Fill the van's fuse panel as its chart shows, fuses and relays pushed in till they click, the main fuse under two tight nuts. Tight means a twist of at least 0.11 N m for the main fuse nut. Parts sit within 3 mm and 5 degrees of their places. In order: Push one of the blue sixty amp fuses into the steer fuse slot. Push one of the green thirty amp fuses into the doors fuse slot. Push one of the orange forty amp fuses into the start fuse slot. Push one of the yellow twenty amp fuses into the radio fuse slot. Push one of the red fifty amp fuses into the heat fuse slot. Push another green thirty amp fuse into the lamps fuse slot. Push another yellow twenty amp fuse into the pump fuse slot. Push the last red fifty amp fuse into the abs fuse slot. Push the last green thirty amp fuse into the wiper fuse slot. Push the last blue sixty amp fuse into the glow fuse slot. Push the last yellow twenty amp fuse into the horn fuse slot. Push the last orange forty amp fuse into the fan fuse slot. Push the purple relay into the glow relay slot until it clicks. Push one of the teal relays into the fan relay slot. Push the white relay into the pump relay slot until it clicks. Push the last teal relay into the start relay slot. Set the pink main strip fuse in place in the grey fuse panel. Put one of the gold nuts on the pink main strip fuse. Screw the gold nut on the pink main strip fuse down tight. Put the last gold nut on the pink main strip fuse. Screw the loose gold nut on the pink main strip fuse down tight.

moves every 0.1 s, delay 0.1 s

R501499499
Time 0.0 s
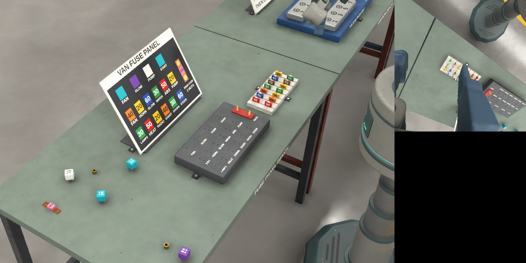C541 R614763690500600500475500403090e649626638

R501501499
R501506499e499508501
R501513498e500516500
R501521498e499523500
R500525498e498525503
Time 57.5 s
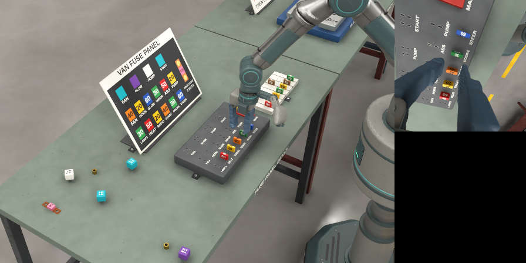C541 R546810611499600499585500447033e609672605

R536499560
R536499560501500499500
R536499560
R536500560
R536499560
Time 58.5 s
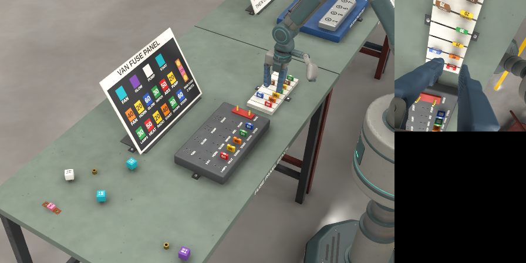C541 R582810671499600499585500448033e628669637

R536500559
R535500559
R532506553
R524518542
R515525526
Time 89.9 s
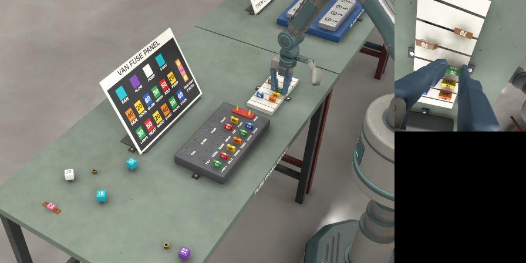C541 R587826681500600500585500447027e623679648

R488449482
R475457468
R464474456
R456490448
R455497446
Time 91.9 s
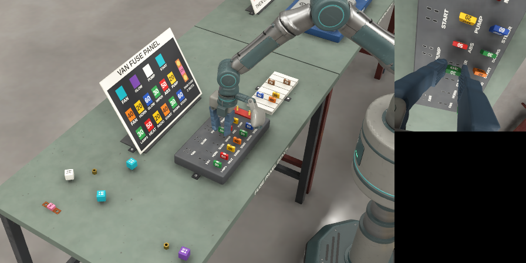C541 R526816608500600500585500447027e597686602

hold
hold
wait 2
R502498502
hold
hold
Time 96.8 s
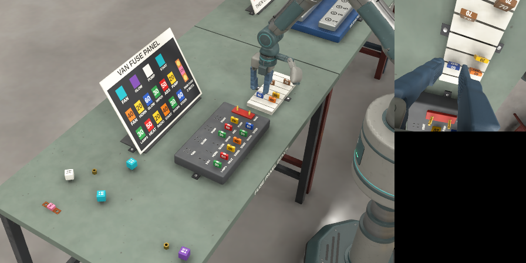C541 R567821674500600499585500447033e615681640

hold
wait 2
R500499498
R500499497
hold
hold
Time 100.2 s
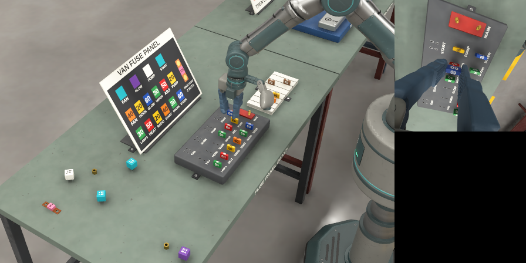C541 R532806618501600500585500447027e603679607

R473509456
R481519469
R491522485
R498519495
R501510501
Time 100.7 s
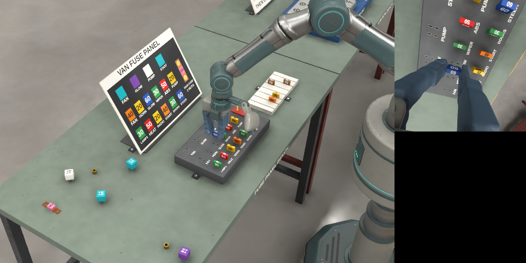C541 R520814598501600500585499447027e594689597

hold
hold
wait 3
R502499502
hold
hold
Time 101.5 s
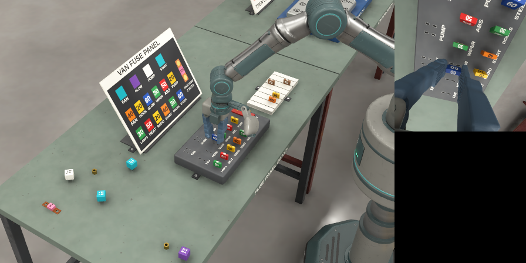C541 R520816599500600500585500447027e594690597

hold
R501499500
R501501500
R501504500
R501506500
R501509500
R501513500
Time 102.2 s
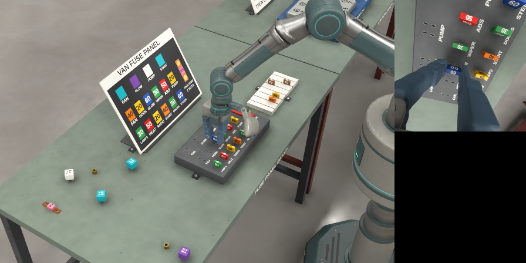C541 R520818599501600500585500447027e593691597

R501517501
R501519501
R501516501
R501515501
R502507500
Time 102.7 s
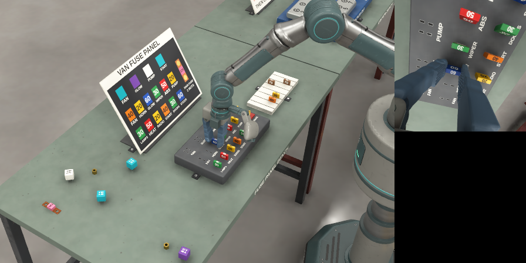C541 R520821599500600500585500447027e591694597

R502499500
R502498500
hold
hold
R502498500500500501510
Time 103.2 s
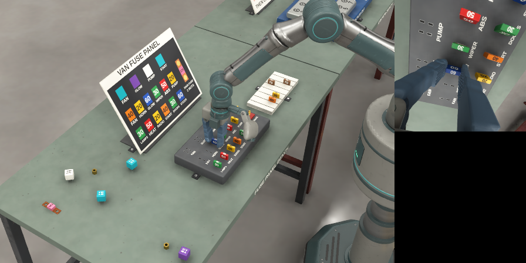C541 R520821599500600500585500447027e592693597

R502498500500500501506
hold
hold
R502492501
R503481501
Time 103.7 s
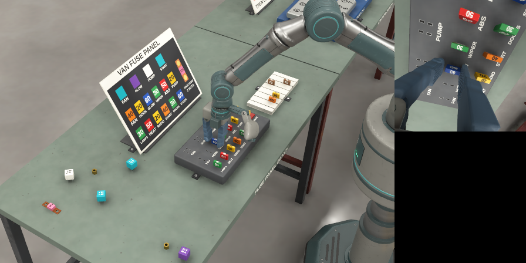C541 R520821599500600500585500447033e592692597

R511473509
R523473524
R535480540
R541489549
R543497552
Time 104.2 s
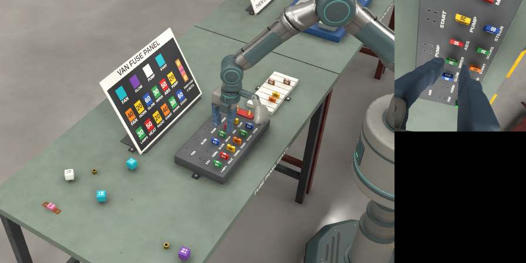C541 R530810609499600500585501447033e600682601

R543500553
R544499553501500499500
R544499553
R544499552
R544499552
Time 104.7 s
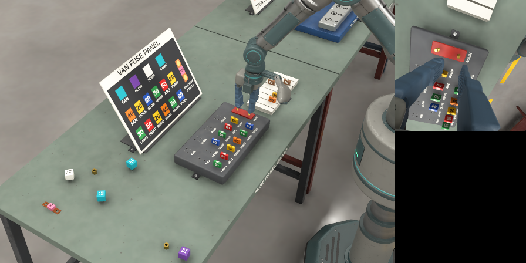C541 R553810638499600500585500447033e612672618

R544499552
R544499553
R544500553
R543500552
R538506546
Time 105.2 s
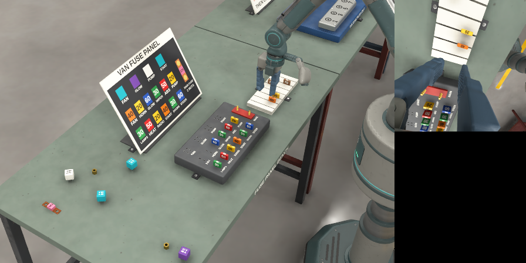C541 R575810664499600499585500447033e623669632

R529518535
R518526521
R507525509
R502515502
R501506499
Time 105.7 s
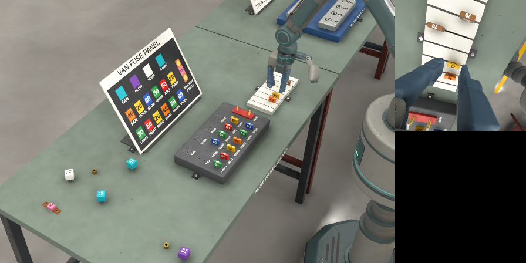C541 R583820675500600499585500447033e624674641

hold
hold
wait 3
R500499498
R500499497
R500499497
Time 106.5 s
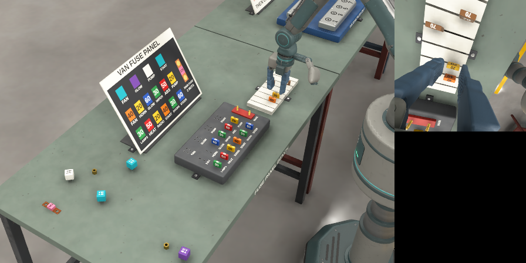C541 R583821675500600500585500447033e623675642

hold
hold
R500501499
R500505499
R500512499
R500516499
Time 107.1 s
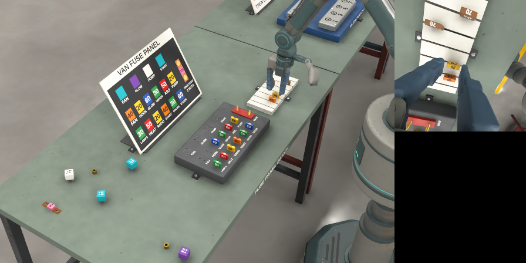C541 R583822674500600500585500447033e622676642

R501513499
R501506499500500500466
hold
R501499499
hold
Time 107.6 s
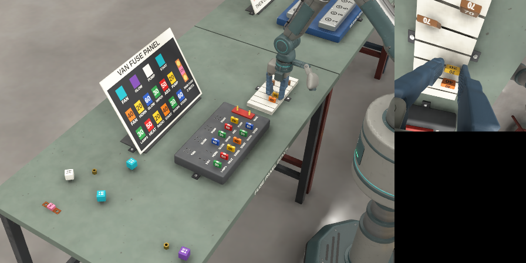C541 R583827674500600500585500447031e619679644

hold
hold
R500497499
R500487499
R499473498
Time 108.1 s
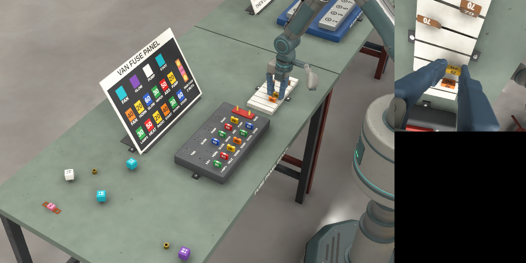C541 R583827674500600500585500447027e620679644

R495457492
R488449482
R476458467
R465475454
R458491446
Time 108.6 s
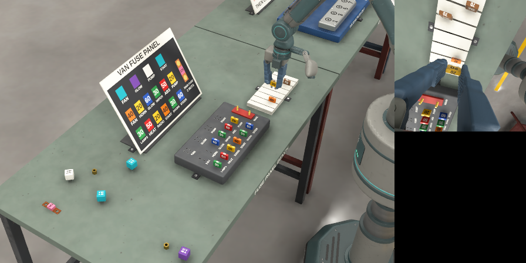C541 R574807663500600500585500447027e624668630

R456496445
R457499444
R457499444
R457500444
R456499445
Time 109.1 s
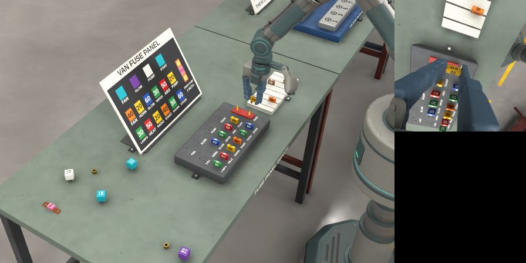C541 R554806639501600501585500447027e615670619

R456500444
R457500444
R457500445
R457499446
R456499446
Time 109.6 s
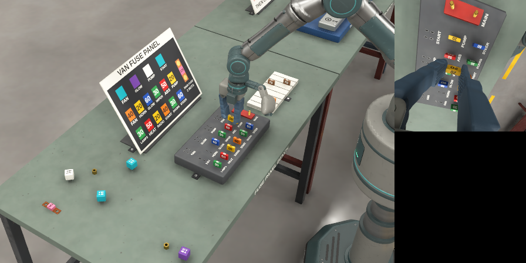C541 R532806611501600501585500447027e604677604

R458501447
R465509455
R474518467
R486523483
R495520495
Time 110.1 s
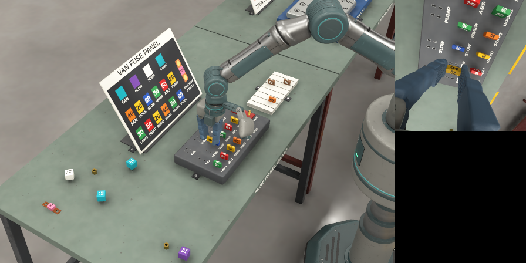C541 R514812589501600501585500447027e592693591

R501511502
R502503502
hold
hold
hold
hold
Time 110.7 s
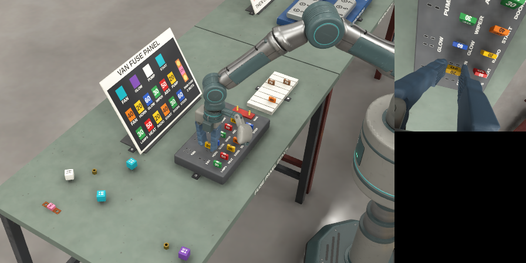C541 R514816589500600500585500447027e591694591

hold
R502499503
hold
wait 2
R501500500
R501501499
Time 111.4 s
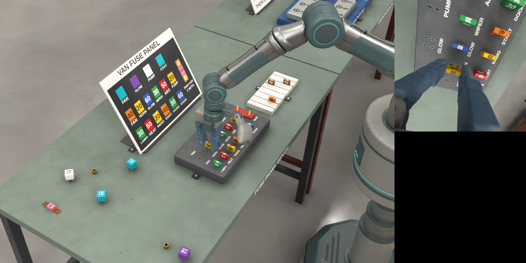C541 R514816589500600500585500447027e591694592

R501504500
R501506500
R501510501
R501513501
R501517501
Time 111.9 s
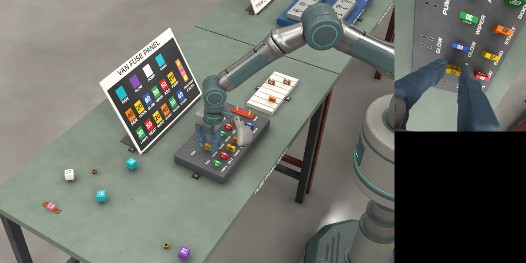C541 R514819589500600500585500447027e590696592

R501520501
R501518501
R501516501
R502508500
R502500500
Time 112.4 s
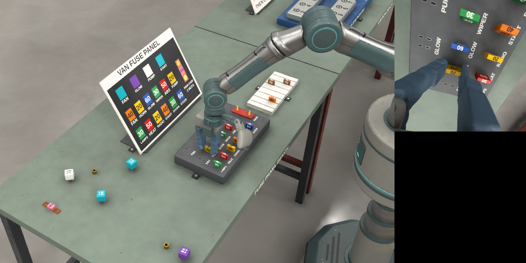C541 R514821589500600500585500447027e589698592

R502498500
hold
hold
R502498500500500501510
R502498500500500501506
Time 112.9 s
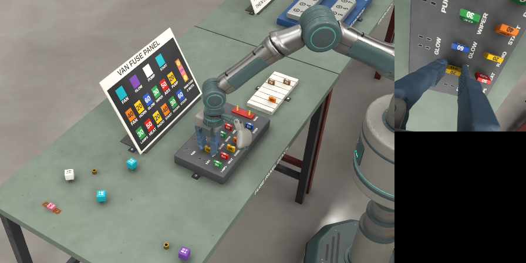C541 R514821589500600500585500447027e589697592

hold
hold
R502492501
R503481501
R511473510
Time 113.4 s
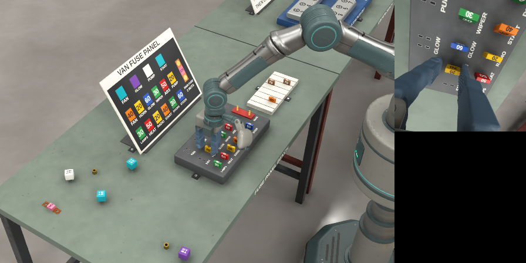C541 R514820589500600500585500447037e590696591

R524473526
R536480542
R542490550
R544497553500500499500
R544500554
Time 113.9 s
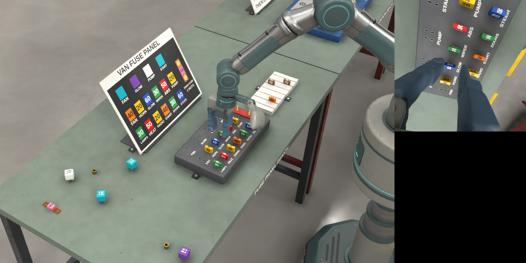C541 R526810603499600500585501447033e599682599

R544499554
R545499554
R545499554
R545499555
R544499554
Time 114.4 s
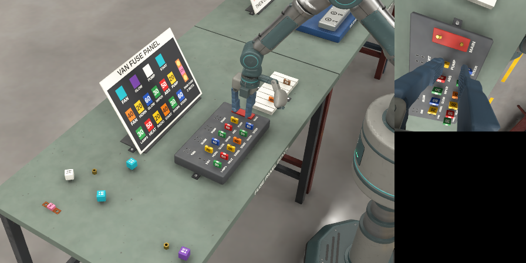C541 R548810629499600500585500447033e610673613

R544499554
R544499554
R545500554
R539506547
R530518537
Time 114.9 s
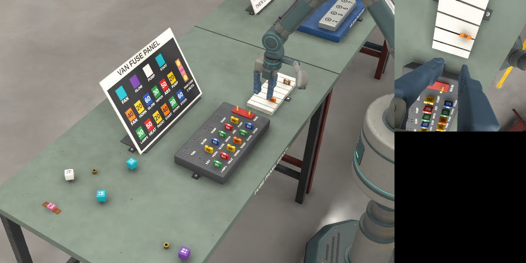C541 R570810656499600499585500447033e621669628

R519525523
R509525510
R502516502
hold
hold
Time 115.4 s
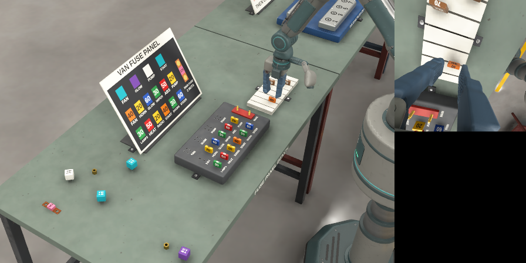C541 R579820667500600499585500447033e620674637

hold
R501499499
hold
R500499497
R500499497
hold
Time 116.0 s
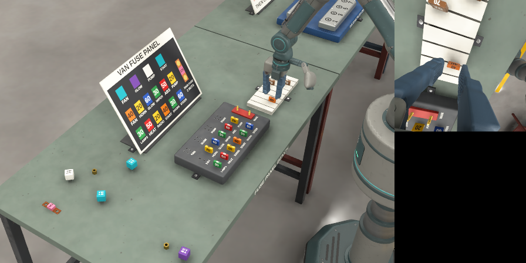C541 R578821667500600500585500447033e620675637

R501499499
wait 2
R501502499
R501506499
R501512499
R501516499
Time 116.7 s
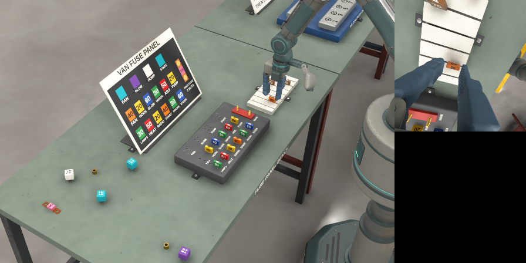C541 R578823667500600500585500447033e618676638

R501513499
R501507499500500500466
hold
hold
hold
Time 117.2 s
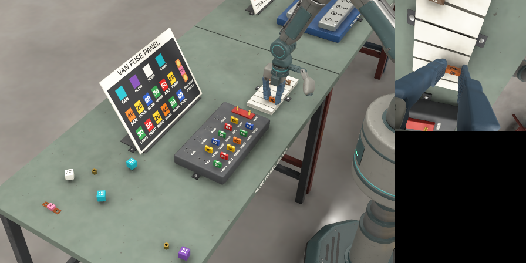C541 R579828667500600500585500447028e616679640

hold
hold
R500497499
R500486499
R500472498
R495456491
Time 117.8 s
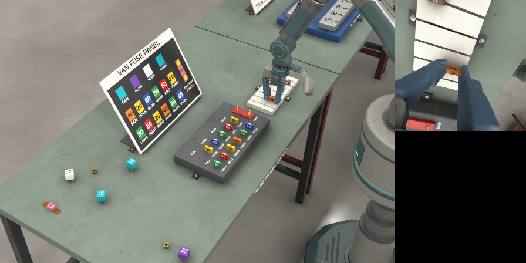C541 R578825667500600500585500447027e619676638

R487449481
R473458465
R463475452
R457491445
R456497444
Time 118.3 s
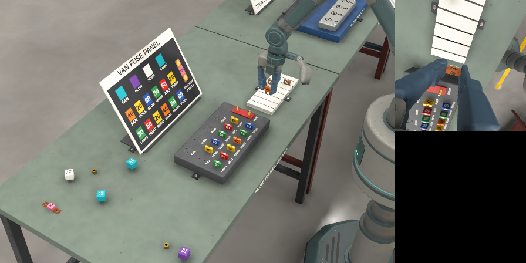C541 R569807655500600500585500447027e621668626

R456500443
R456500443
R456499443
R456499443
R456499443
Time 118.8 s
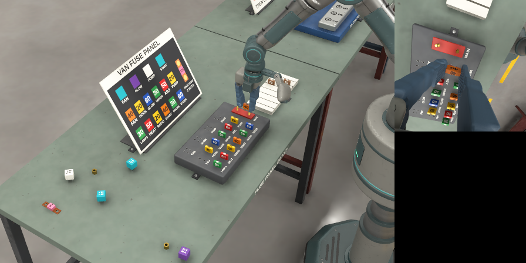C541 R547806628501600501585500447027e611672611

R455500443
R455500443
R456500444
R456500444
R457501446
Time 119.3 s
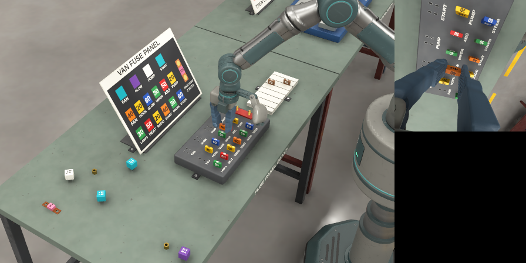C541 R524806600501600501585500447027e599682597

R464509454
R473518466
R485522482
R495520494
R501512500
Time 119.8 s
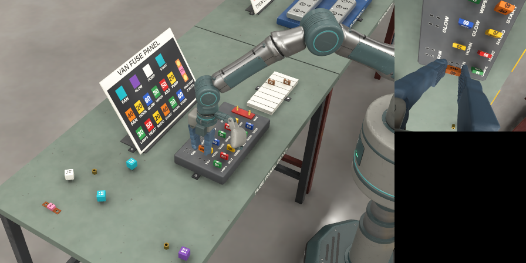C541 R508812579501600501585500447027e589698586

hold
hold
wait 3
R501498503
hold
hold
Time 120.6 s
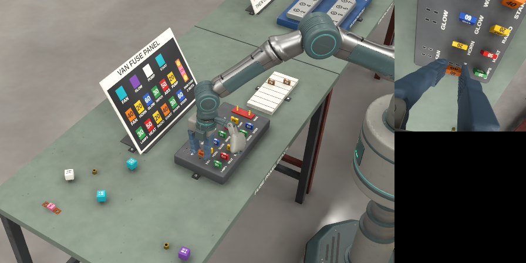C541 R508816579500600500585500447027e589700586

hold
R502500500
R502502501
R502505501
R502506501
R501510500
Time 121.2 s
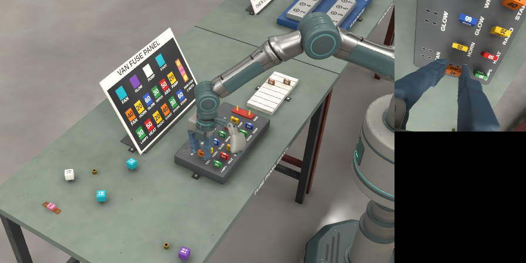C541 R508817580500600500585500447027e588700587

R501513500
R502518501
R502520501
R502518501
R502516501
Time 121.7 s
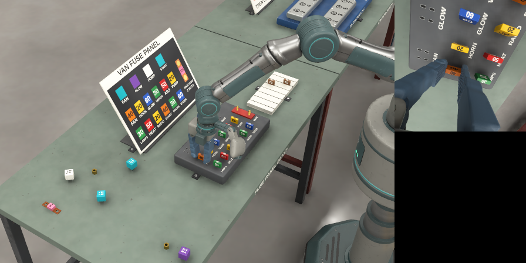C541 R508821580499600500585501447027e587703586

R502508500
R503499500
R503497500
hold
hold
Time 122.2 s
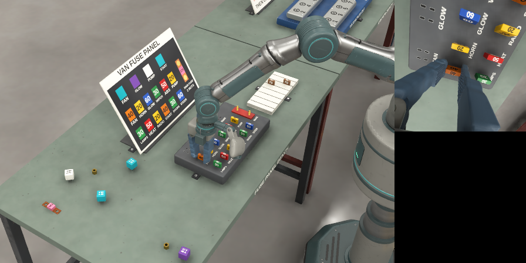C541 R508821580500600500585500447027e587703586

hold
R503497500500500500510
R503497500500500500506
hold
hold
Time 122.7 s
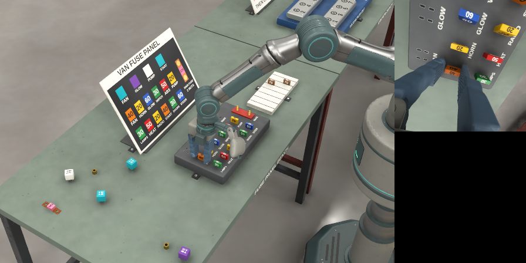C541 R508821579500600500585500447034e587702586

R501497501
R500491501
R501481501
R501472501
R502468501
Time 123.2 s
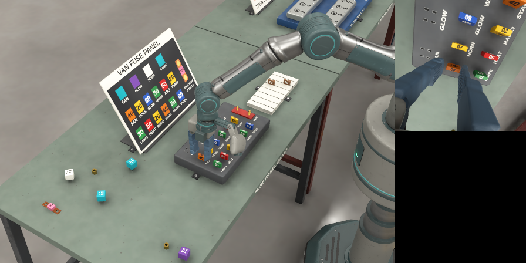C541 R508816579500600500585500447033e588700586

R501473501
R501481501
R501490501
hold
hold
